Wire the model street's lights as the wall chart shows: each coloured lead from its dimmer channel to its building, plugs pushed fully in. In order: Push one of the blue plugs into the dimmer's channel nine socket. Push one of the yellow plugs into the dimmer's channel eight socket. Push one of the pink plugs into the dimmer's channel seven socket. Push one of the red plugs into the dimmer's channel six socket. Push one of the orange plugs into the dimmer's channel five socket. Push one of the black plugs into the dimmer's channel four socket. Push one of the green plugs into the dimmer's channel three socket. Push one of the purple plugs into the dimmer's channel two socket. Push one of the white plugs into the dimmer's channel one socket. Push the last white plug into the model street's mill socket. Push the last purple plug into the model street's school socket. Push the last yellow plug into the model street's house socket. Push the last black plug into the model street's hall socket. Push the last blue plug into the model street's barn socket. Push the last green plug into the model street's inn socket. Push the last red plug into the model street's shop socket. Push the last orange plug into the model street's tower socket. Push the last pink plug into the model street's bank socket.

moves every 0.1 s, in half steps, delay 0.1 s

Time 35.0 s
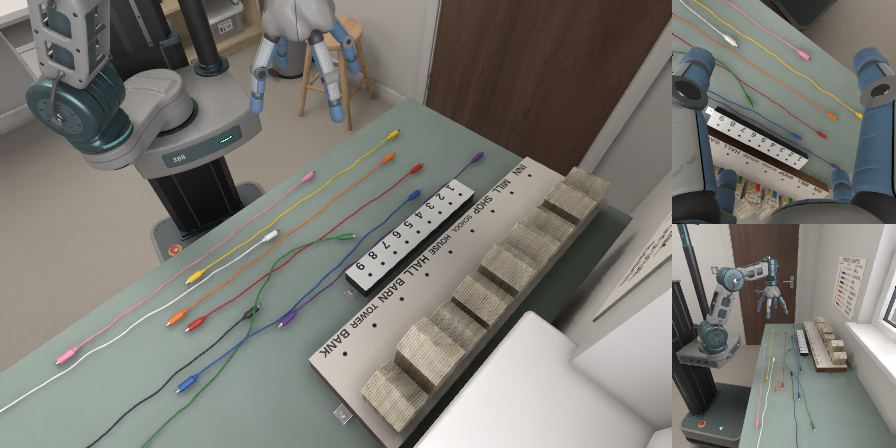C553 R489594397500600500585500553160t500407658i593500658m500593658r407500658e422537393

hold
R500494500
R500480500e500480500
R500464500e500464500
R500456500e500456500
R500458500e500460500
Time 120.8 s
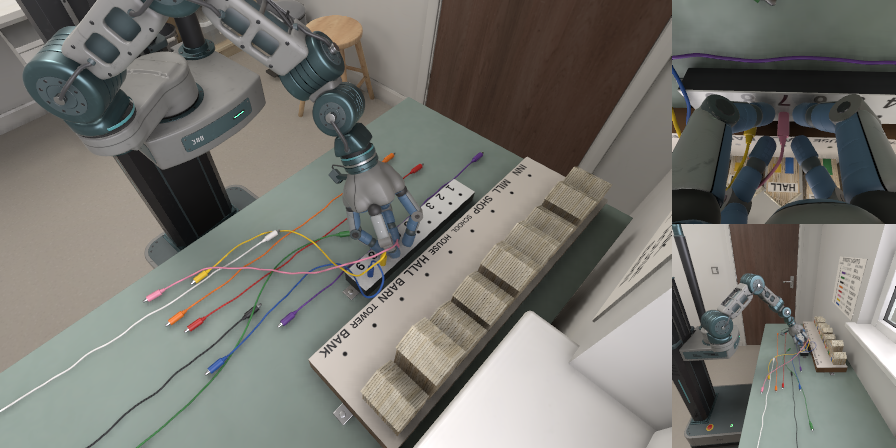C553 R524650356535584459593464505031t500474659i526500658m500524658r475500658e452546393

R493468507t500502499i498500499
R485460516i497500499
R479450524t500502500
R476454527501506501500t500503499i495500498m500496498r504500498
R480470523505514506500t500508497i487500495m500487495r513500495
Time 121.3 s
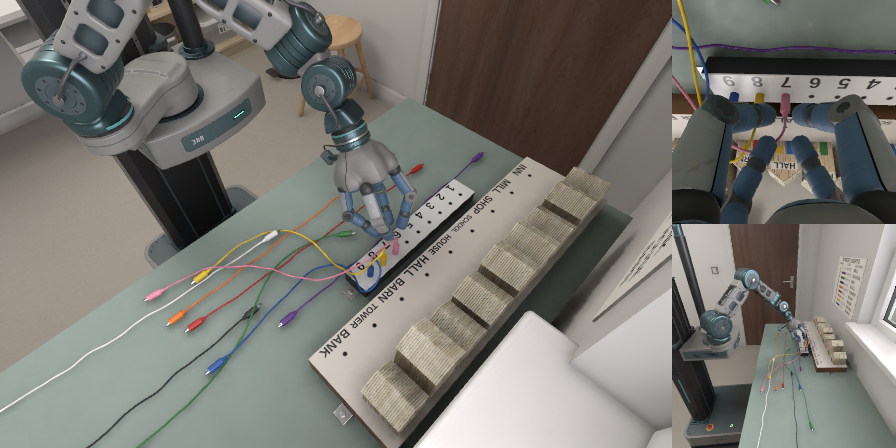C553 R520639360534585459593464504027t500477658i523500657m500523657r477500657e444538395

R482482522511522509500t500503498i495500498m500496498r504500498
R480482526514528509500t500507497i490500496m500490496r509500496e500498508
R480482529514532509500t500499501i501500501m500501501r499500501
R488484532515532508500t500503499i494500498m500494498r506500498
R501490534516532509500t500495502i507500503m500507503r493500503
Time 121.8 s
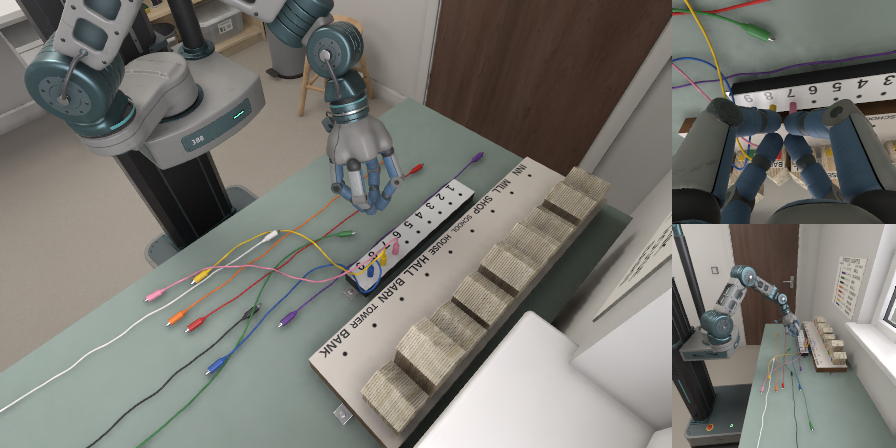C553 R515634368517591463593473476012t500483655i514500654m500514654r485500654e444536397

R511496536516532509500t500496502i507500503m500507503r494500503
R519500536517532507500
R522502537517532504500t500499501r497500502
R522500537517532504500
R521500538518532502500
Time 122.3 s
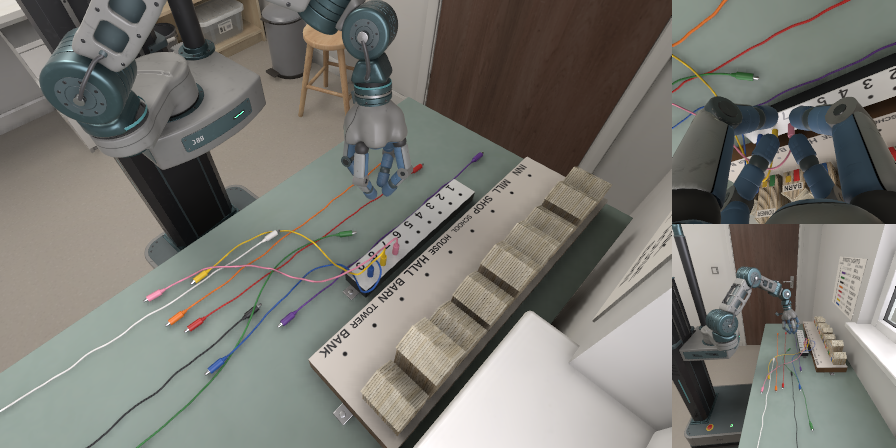C553 R519634378502597475582484446023t500479657i521500657m500520657r479500657e453540398

R521502538520532501500
R519502536518530500500
R522500537518530500500
R521500538517532498500
R519500536519532497500e506520489
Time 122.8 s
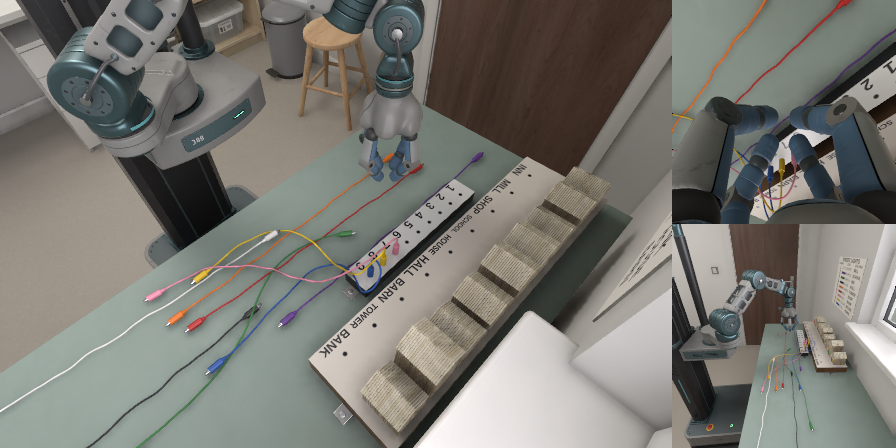C553 R524634389497600491562495422023t500479657i521500657m500521657r479500658e459543396

R519500536520530495500
R518502535519530494500
R519502536517532492500
R518500538517532492500
R518502538519532491500
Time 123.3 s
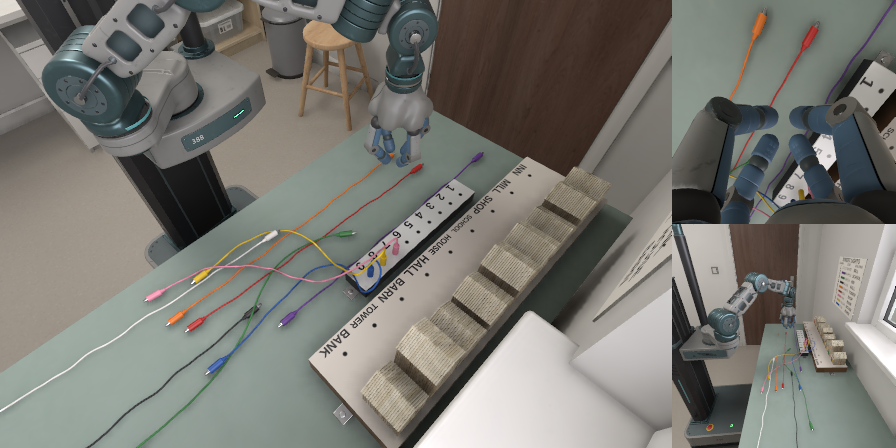C553 R529634400502600507537506407023t500479657i521500657m500521657r479500658e460546393

R518508532518532490500
R516518524516532488500
R510528518516530488500
R509538510515530487500
R507538507513528488500
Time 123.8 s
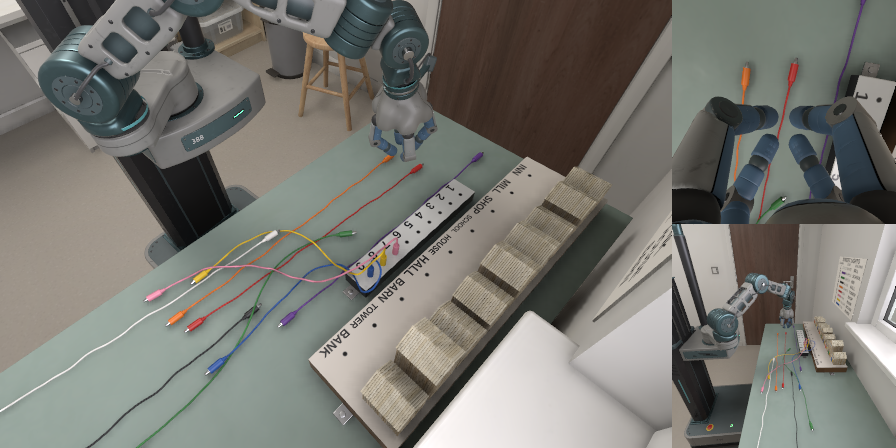C553 R534640406515597518509517402023t500479657i521500657m500521657r479500658e458547392

R505532506510524491500
R504524502506518492500
R503518503505512493500
R501512501503510495500
R501508501502508496500
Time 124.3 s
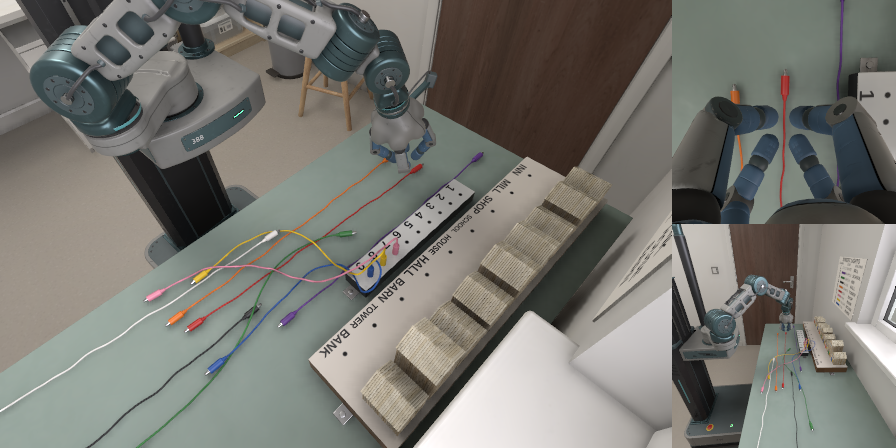C553 R535646407525594521495523403023t500479657i521500657m500521657r479500658e457548391

R501506501503504497500
hold
R499500499500500500500
hold
hold
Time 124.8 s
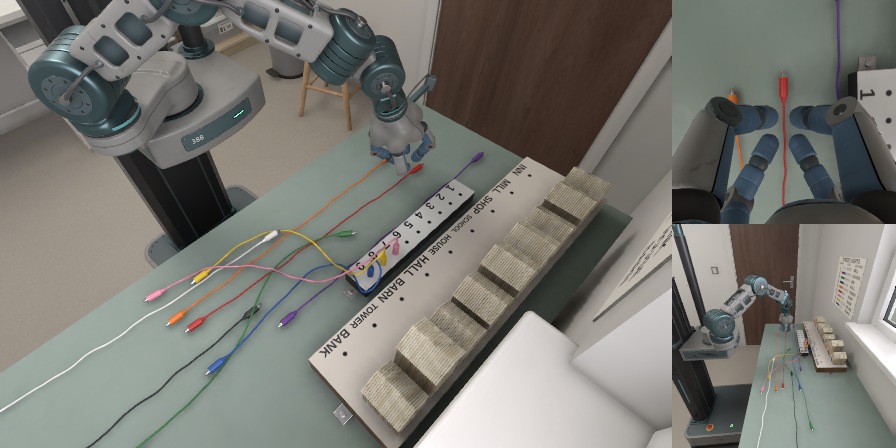C553 R535647407526594522493524403023t500479657i521500657m500521657r479500658e456549392

R511510506
R523520517
R532532527500498500500e532530512
R535536530e535538515
R531532526
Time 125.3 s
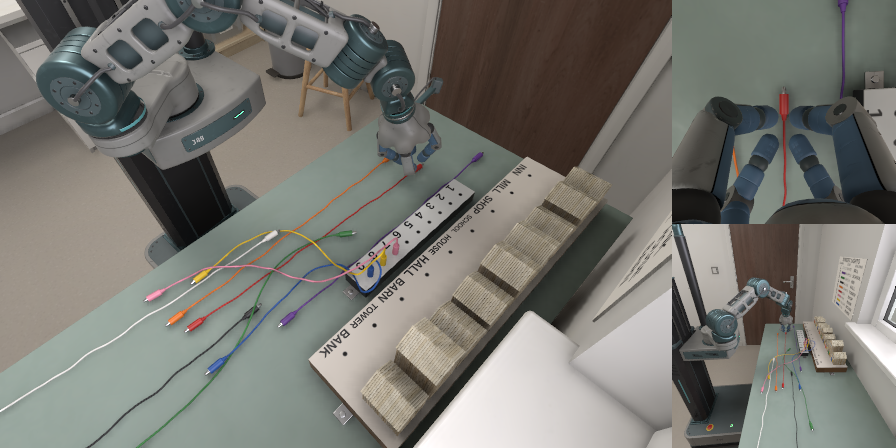C553 R541653412526594522494524403023t500479657i521500657m500521657r479500658e463555394

R523526520
R512524511
R507518505
R503514503
R501510501
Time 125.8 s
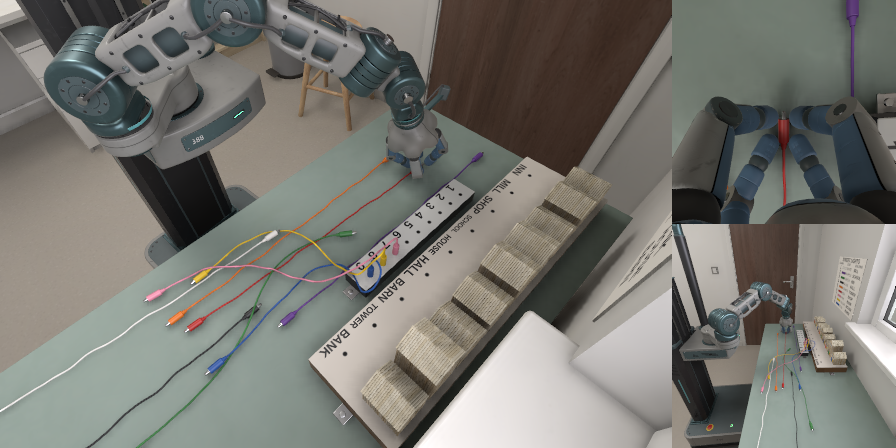C553 R545659415526594522494524403023t500479657i521500657m500521657r479500658e468559395

hold
hold
Rt500505500i496500500m500496500r505500500
hold
Rt500505500i496500500m500496500r506500500
Rt500505500i496500500m500496500r506500500
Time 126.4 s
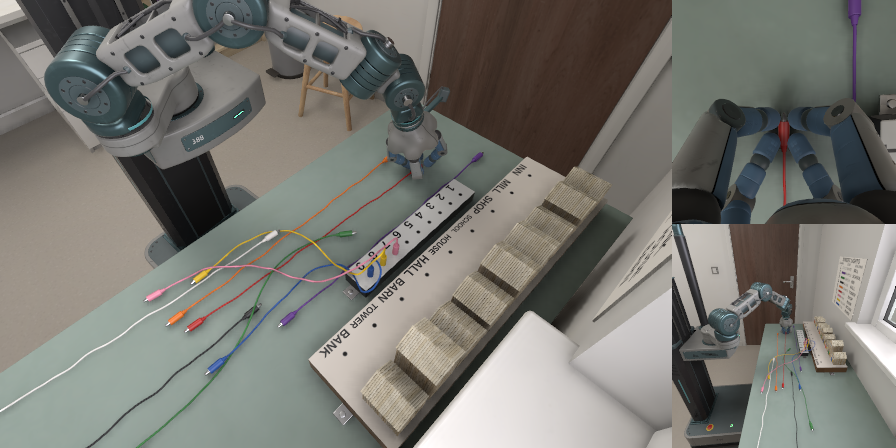C553 R545659415526594522494524403016t500483657i518500657m500518657r483500658e468559395

Rt500505500i496500500m500496500r506500499
Rt500505500i496500500m500495500r507500499
Rt500505500i495500500m500494500r507500499
Rt500505500i495500500m500493499r508500499
Rt500505499i495500500m500492498r509500498
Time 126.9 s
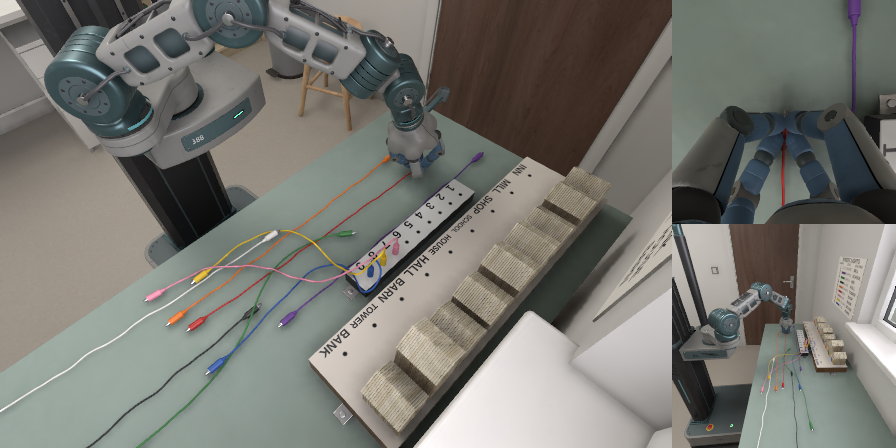C553 R545659415526594522494524403007t500490658i513500658m500516659r486500660e468559395

R501504501500498500500i494500499m500491498
Ri497500498m500494497r507500496
Rt500507497i493500496m500490495r512500494
hold
Rt500506497
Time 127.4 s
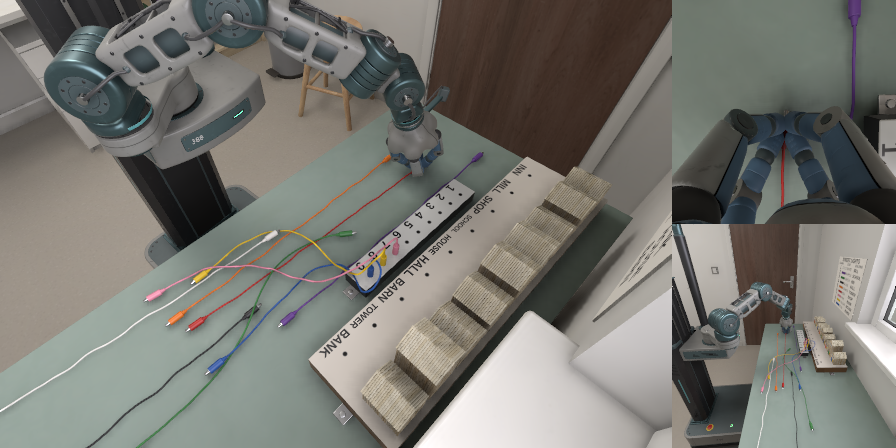C553 R545659415526594522495524403005t500491659i512500658m500515659r487500660e468559395

hold
Rt500505497
R499502501i494500497
R499498501
R501492501
R501484501t500505497
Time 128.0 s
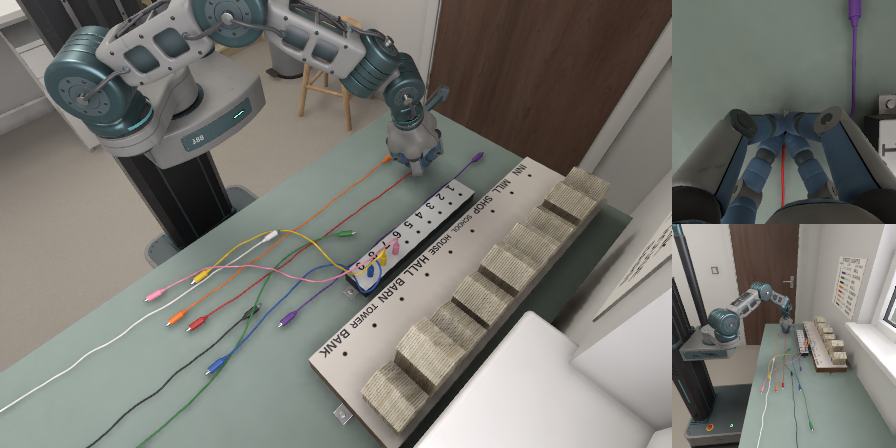C553 R545658415526594522495524403004t500491658i512500658m500514659r488500660e467559395

R500476500i495500497r510500495
R499472499t500504498
R500472500t500504498
R500482500
R500494500i495500497
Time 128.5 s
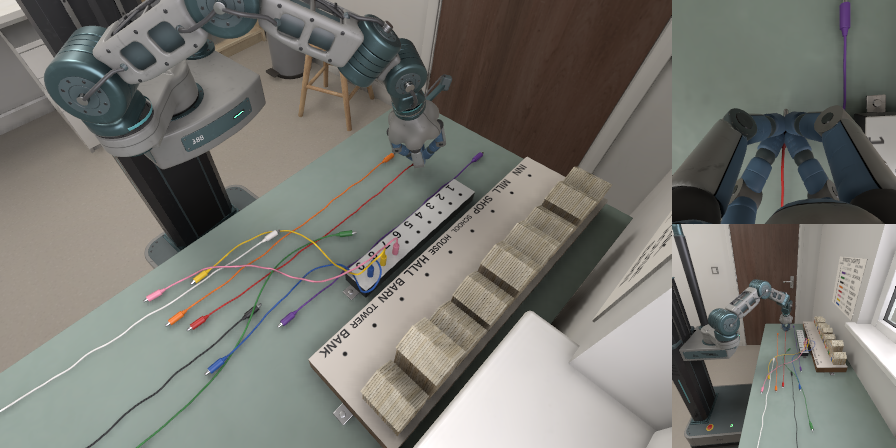C553 R545652415526594522495524403004t500491658i512500658m500514659r488500660e466555395

hold
hold
Ri496500497
R500496500
R499482501496502496500t500503498r509500495
R496466498492502491500
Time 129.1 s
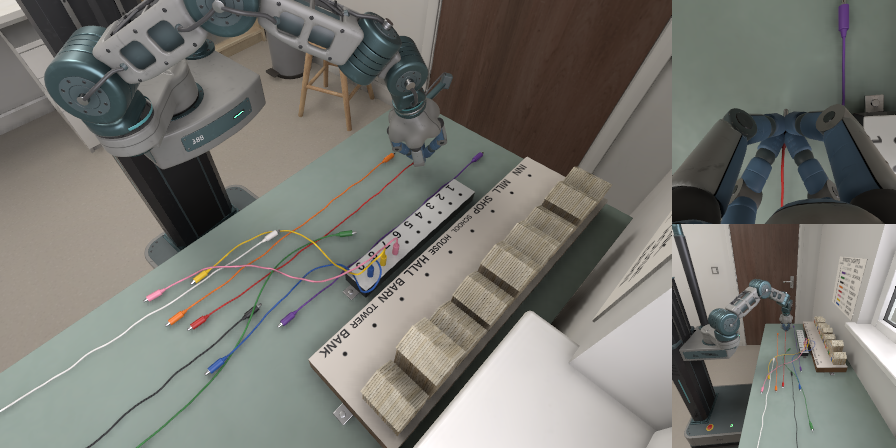C553 R545650415527594521495523403004t500491658i512500657m500514659r488500660e465554396

R487458482489504485500
R477462459487504482500t500503498i496500498
R465468437483504481500
R463474429480506478500e423474501
R485484447479506476500e446486511
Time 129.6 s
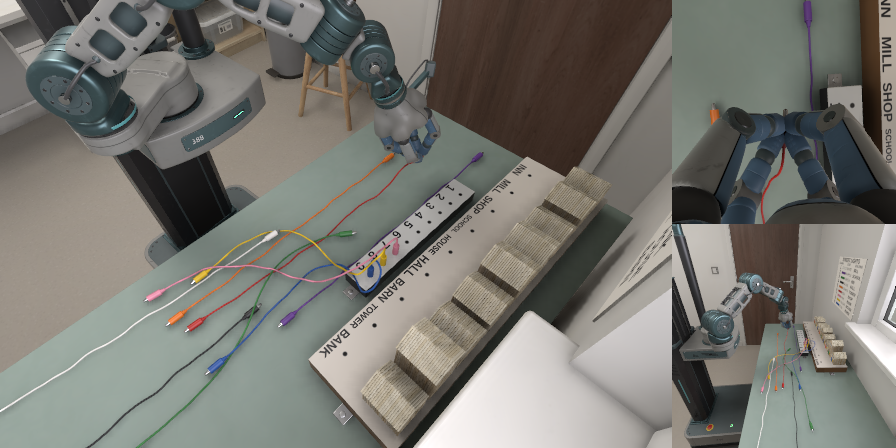C553 R539641403544590507494511401004t500490657i512500657m500514659r488500659e448545396

R516492475477506475500
R553502509479506476500
R573510531479504479500
R569520527484504485500i497500498
R552530513491504490500
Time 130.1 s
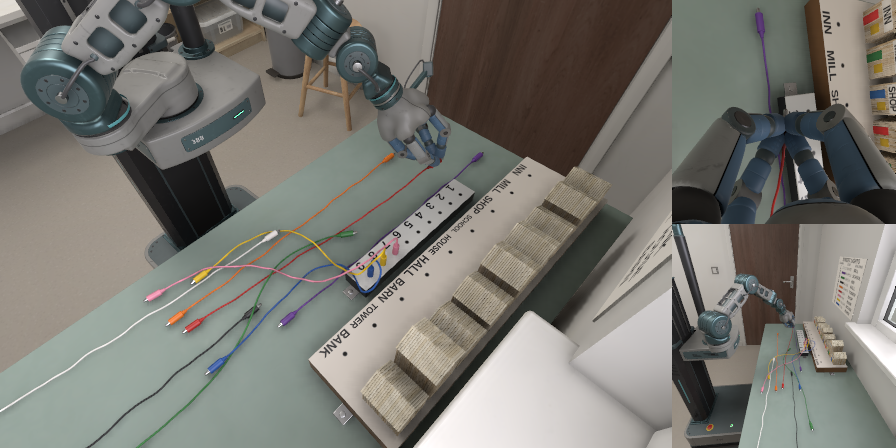C553 R551642403560579489490494401004t500490657i512500657m500514659r488500659e453549404

R530532497495502494500t500503498
R519530491
R512528489
R509526489
R507520493501498499500
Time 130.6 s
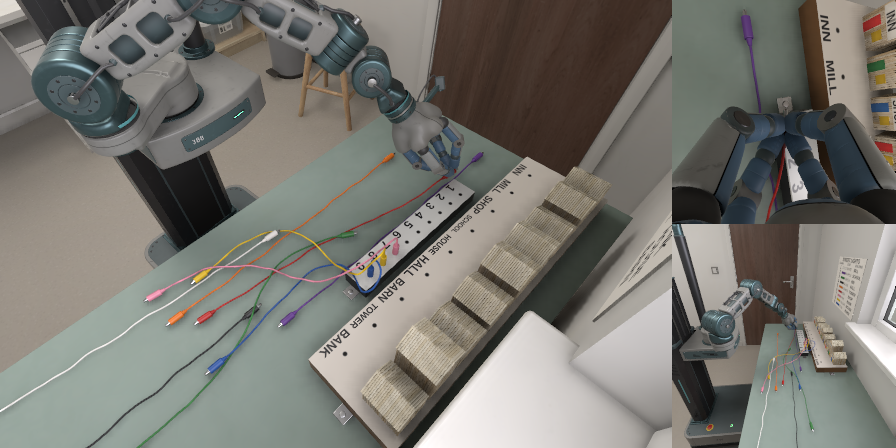C553 R557650401562577487489492401004t500490657i512500657m500514659r488500659e459556405

R506514495503498497500t500502499
R503508495503498495500r509500496
R500506497
R500504500502498496500t500499500i501500500m500495497r504500497
R500506497503496497500t500492500i507500500m500501498r497500498
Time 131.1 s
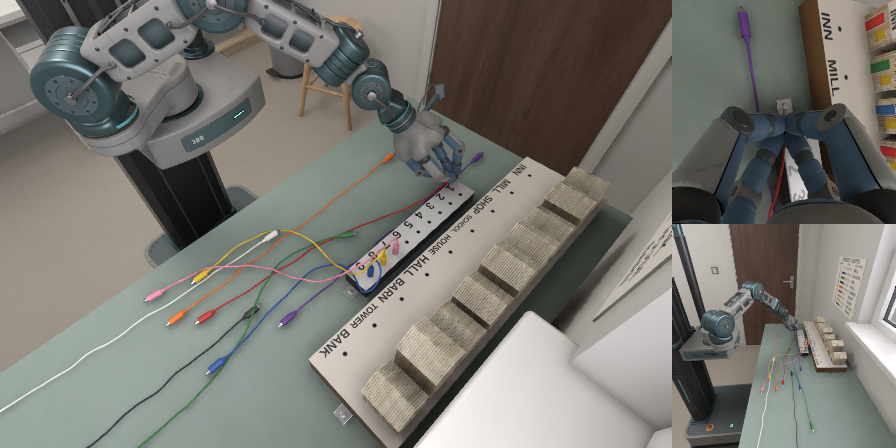C553 R558652400565575490491494401005t500490657i513500657m500514659r487500659e459558403

R499506496504496496500t500487500i511500500m500505498r492500498
R499506496505496493500t500490500i509500501m500506499r492500499
R497508494508492488500i504500501m500506500r492500500
R497510494512488484500t500499500m500506501r497500500
R496510493514484480500t500501500i499500500
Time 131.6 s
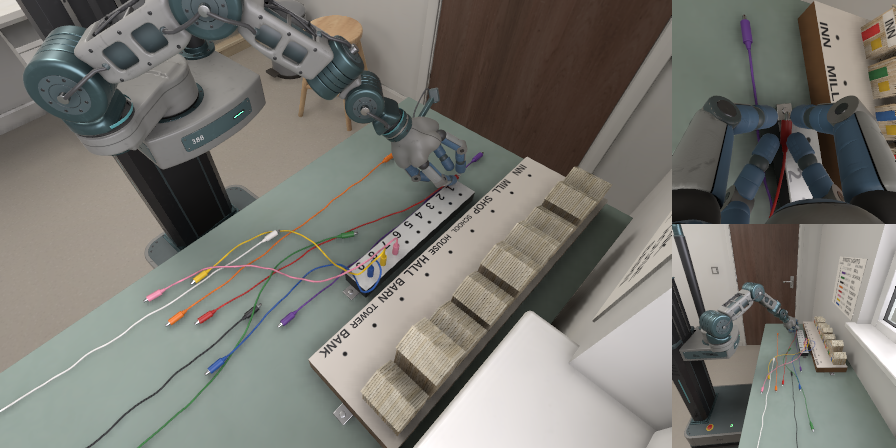C553 R558652400572569499497501400022t500478657i522500658m500518656r479500657e457559399

R495512494515482478500m500504501r501500500e480530459
R495512494517484477500t500502500i498500500m500502501e485536457
R495514494517484477500r501500500e494540454
R499508493517484477500m500499500e497542452
R497508494515484481500m500499501r501500500e498548453
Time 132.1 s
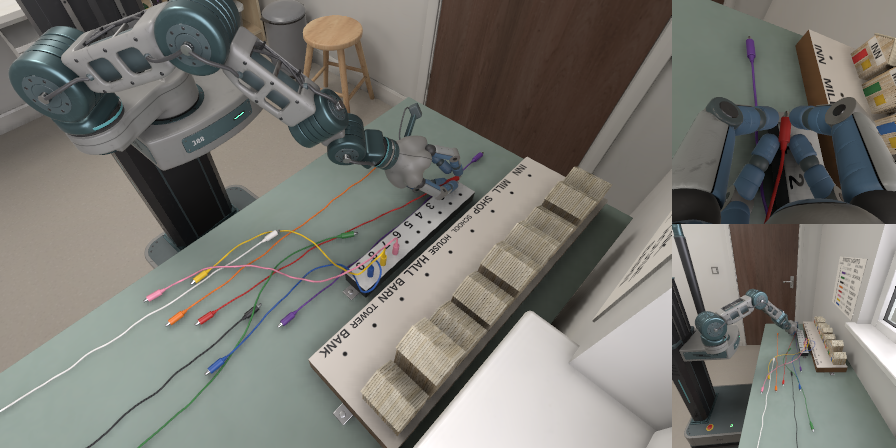C553 R557654398584551518513513402022t500480657i520500658m500521657r480500657e454568388

R497508494511490488500
R499506499504496496500t500504500i495500500m500502501r499500500
Rt500505498i492500496m500494497r508500496
Rt500511494i481500490m500483491r519500490
Rt500516490i474500483m500472483r530500482
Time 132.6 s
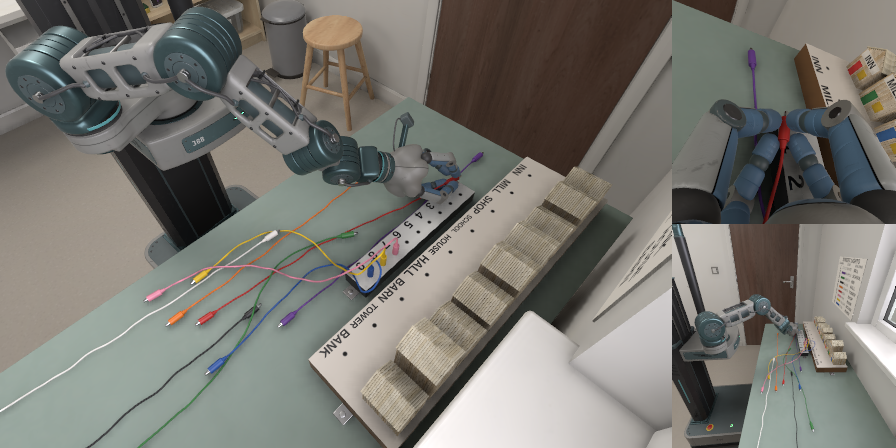C553 R557654398586545524518516403011t500486655i511500654m500517656r482500656e454572384

R500502500i480500486r527500483
R499500501t500509494i483500488m500477485r526500484
R499498501t500511493i480500486m500474482r529500481
R499496501
R499496501
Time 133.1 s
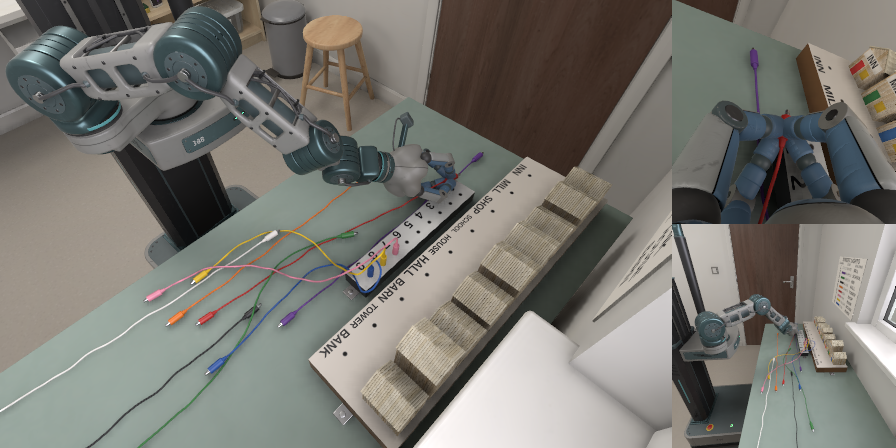C553 R557654398586546524518517403006t500490652i508500652m500515655r483500656e454572384

R497494503
R497490503
R497486505497502503500
R495482510495504507500
R492476512495506510500
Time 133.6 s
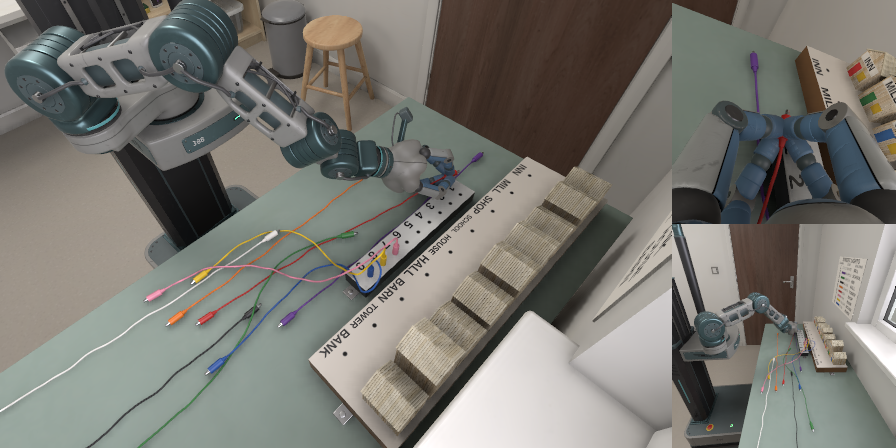C553 R556651400585548522516515403006t500490652i508500652m500515655r483500656e453567387

R491472514495506510500
R492474512492506509500
R494480511492506509500
R498488507
R500496503500502503500
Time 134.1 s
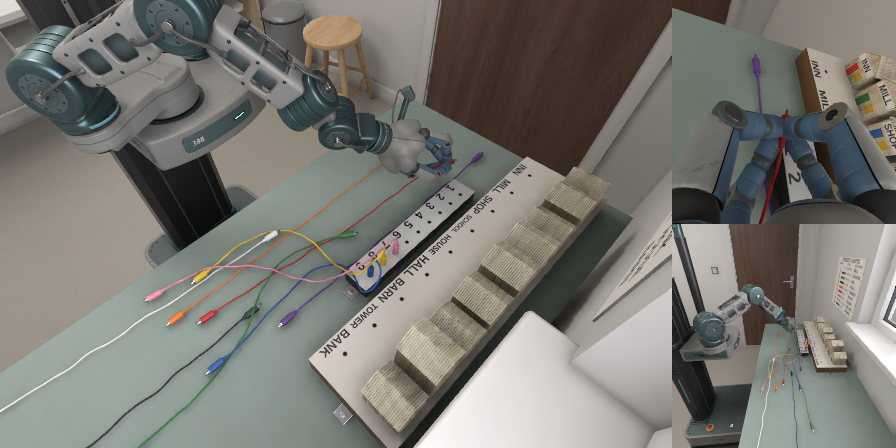C553 R554645402582555515511512401006t500490652i508500652m500515655r483500656e450559392

hold
hold
R499496501498496504500
R497490503498490510500
R496484504495484515500m500474483
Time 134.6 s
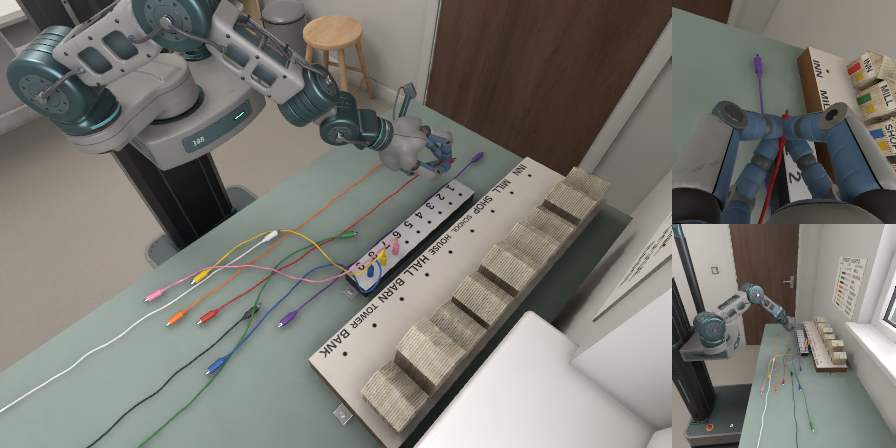C553 R554645403579559517513511402006t500490652i508500652m500515655r483500656e450557392

R494480503493482519500
R490482498492478524500
R486484491490474525500
R484490482489472523500
R480494478487472525500
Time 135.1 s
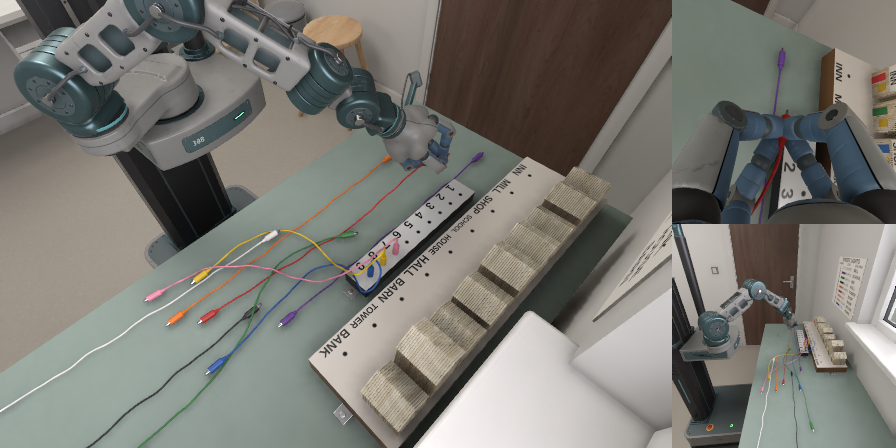C553 R550641401561575526532507406006t500490652i508500652m500514655r483500656e451552387

R482496476484472525500
R482496476483472523500
R482496476483474523500
R482496476482474522500
R483498478480474520500t500512493m500473482r530500481
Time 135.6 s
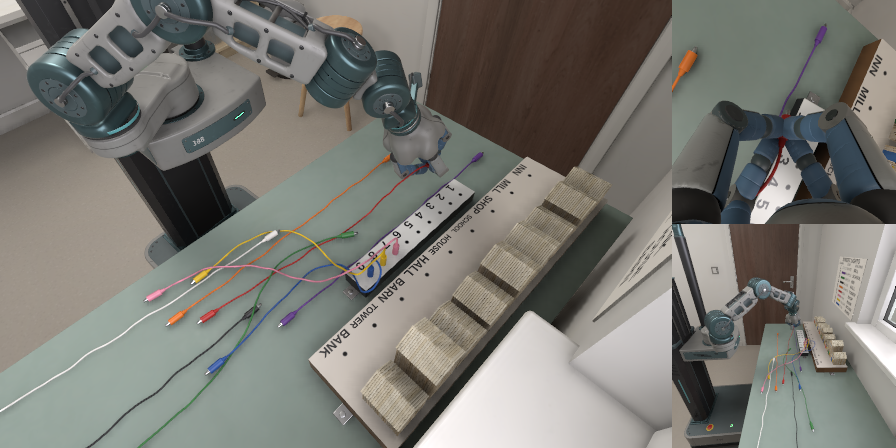C553 R544640395537589526554502416006t500490652i508500652m500514655r483500656e457551383

R481498479479474519500
R481496479476472518500
R481496479475472517500
R481498479475474514500
R480498478474474513500e505504520
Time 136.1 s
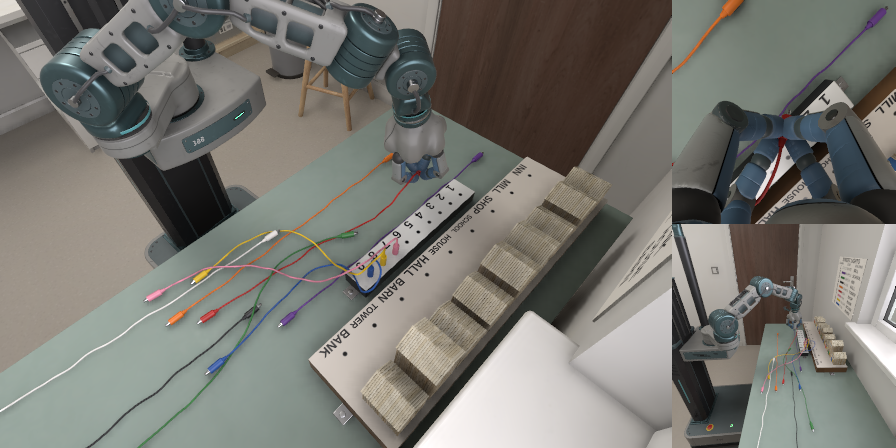C553 R538640389517598513574496432006t500490652i508500652m500514655r484500656e460549386

R480496480474474513500
R480498480474474510500
R480500480473474508500
R479498479471472507500
R477498480470472505500r530500480
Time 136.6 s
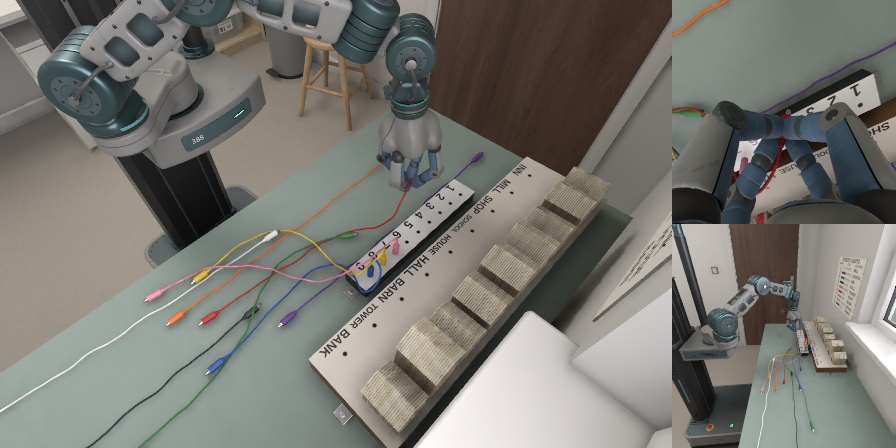C553 R532639383508599493589490455006t500490652i508500652m500514655r484500656e460548392

R479498479469474504500
R479498479469474501500
R479498479470474500500
R476498479470474500500i479500486
R477498477470472497500
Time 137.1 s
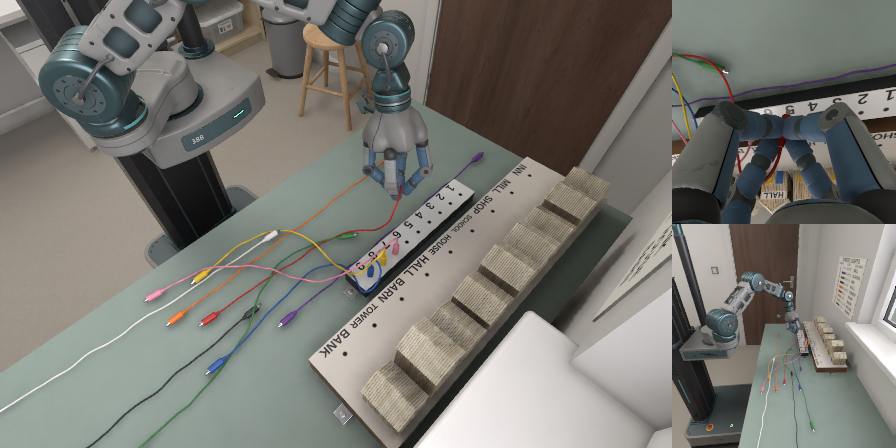C553 R527638377512595469597482482006t500490652i508500652m500514655r484500656e456544399

R479500476471472494500
R482504473472474493500
R501516465479482495500
R521528457486488496500
R528530459
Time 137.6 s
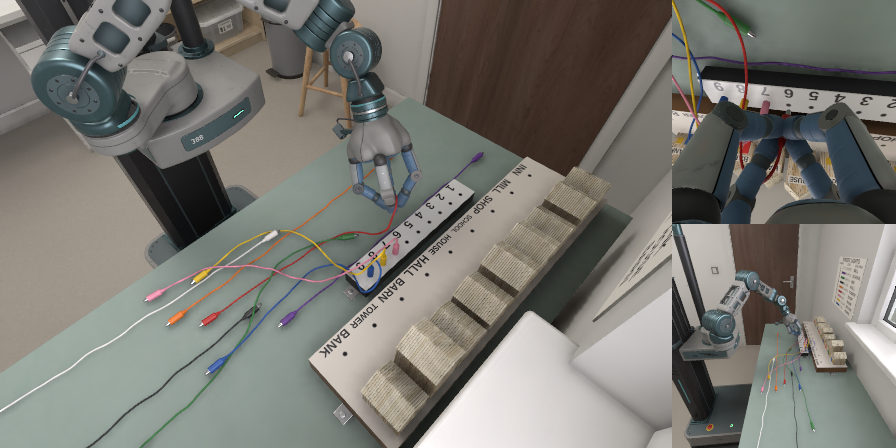C553 R526641368524586454597476506006t500490652i508500652m500514655r484500656e454545401

R524522470
R520516480e518522490
R514514485e510522493
R509510489e506514495
R507504493
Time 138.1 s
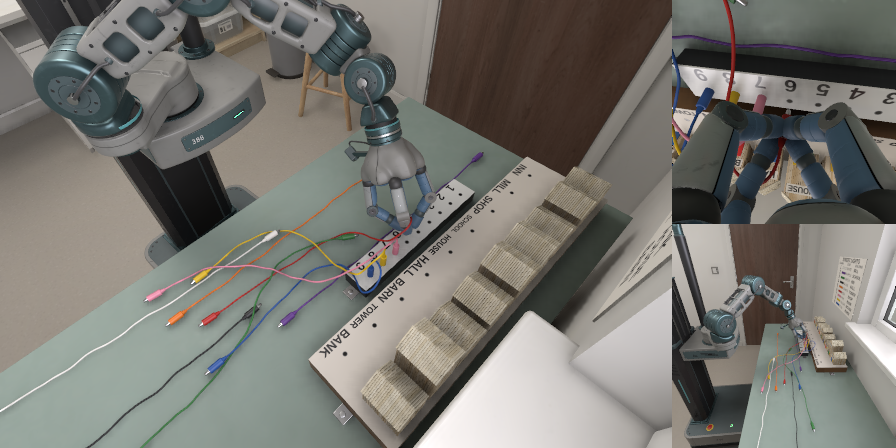C553 R531645362524585453597476507006t500490652i508500652m500514655r484500656e458550399

hold
R501500499
hold
hold
hold
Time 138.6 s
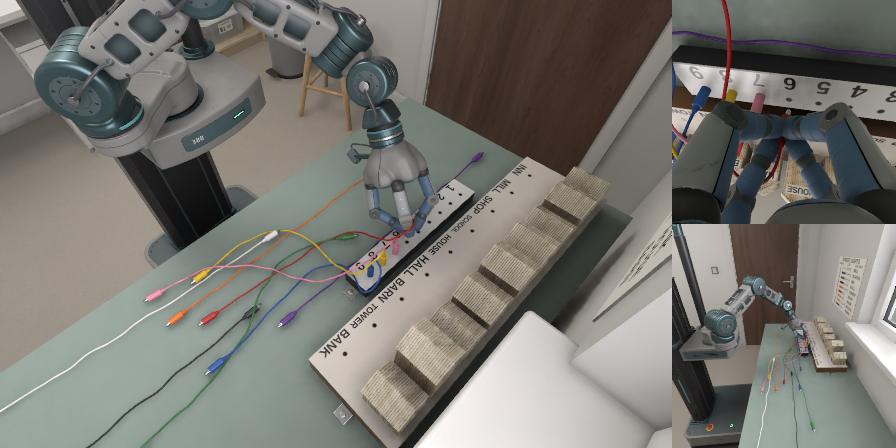C553 R531646361524585454597476507006t500490652i508500652m500514655r484500656e459550398

hold
hold
hold
hold
hold
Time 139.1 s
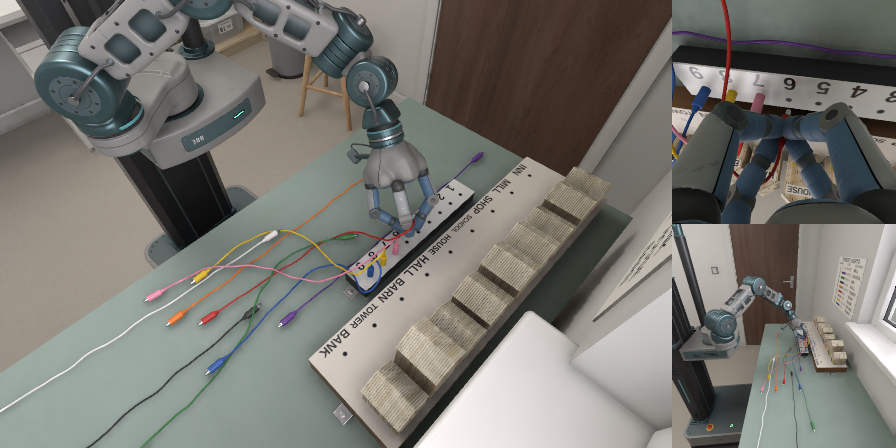C553 R531646361524585454597476507006t500490652i508500652m500514655r484500656e459550398

hold
R499510501497500503500
R497518500495500507500
R500518500
R500512500
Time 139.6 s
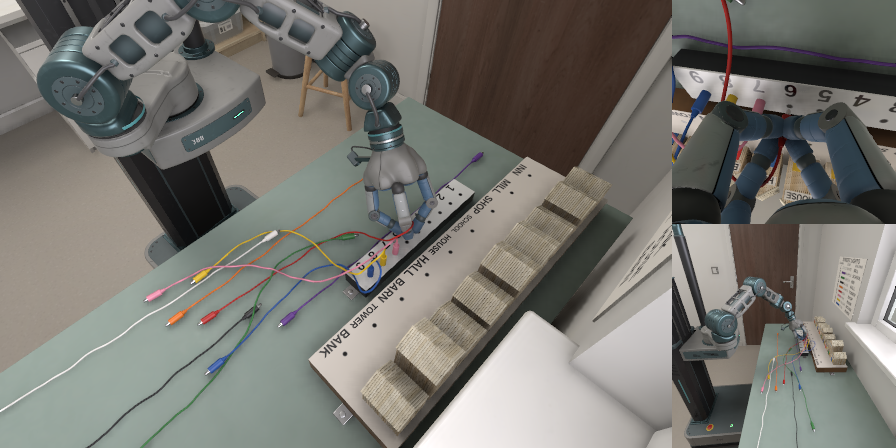C553 R531649362522585452598479507006t500490652i508500652m500514655r484500656e461552399

R499512499
R500514500
R500516500
R499518499
R499522499
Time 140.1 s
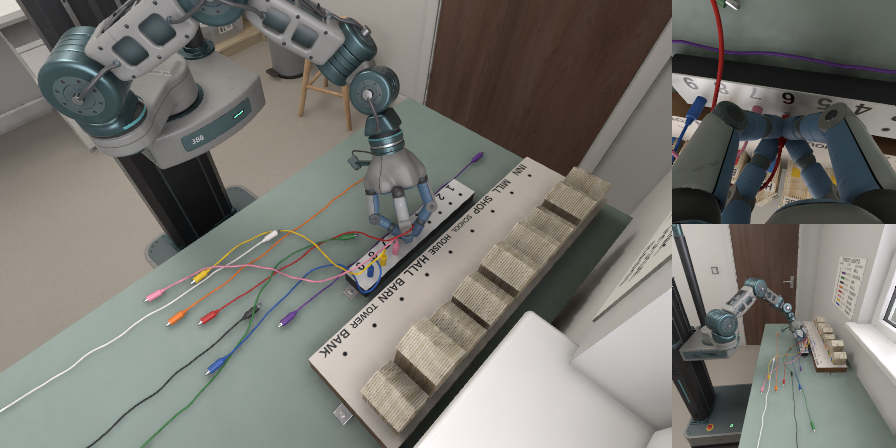C553 R531651361522585451597478507005t500490652i508500652m500514655r483500656e462553399

R497524500
R499522499
hold
R499512499
R499506499
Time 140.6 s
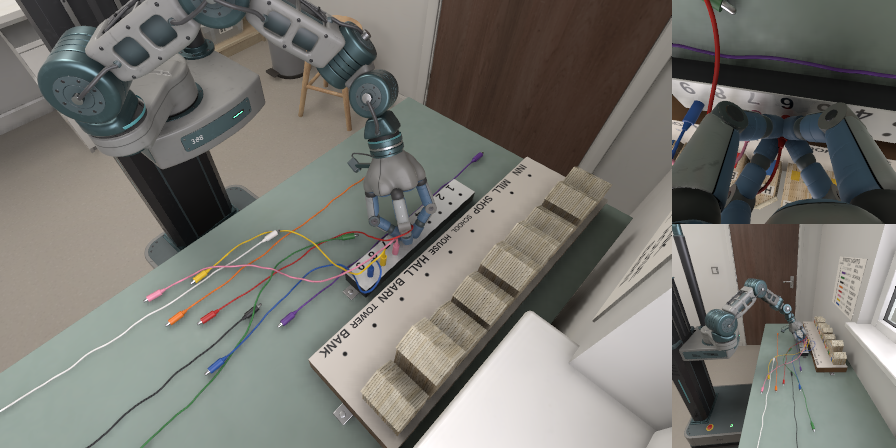C553 R531652361523584451597478507005t500490652i508500652m500514655r483500656e462554399

R499500499
R499496499
R500496500500500500500
Ri479500485
hold
hold
